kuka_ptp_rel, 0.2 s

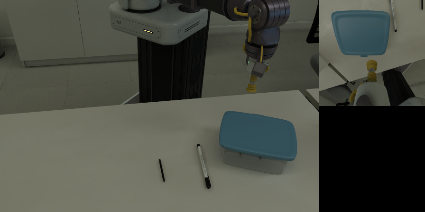R joints -61 97 116 116 0 -96 27, 394 619 170, 0 1 -100, 56 -83 0, 40. Torso joints 522. Camera 1041 811 590, -65 -47 -60, -59 81 1

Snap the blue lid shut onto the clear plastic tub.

PTP_REL {A1 -0.02, A2 0.58, A3 -5.7, A4 -5.7, A5 0.00, A6 -0.59, A7 0.02}
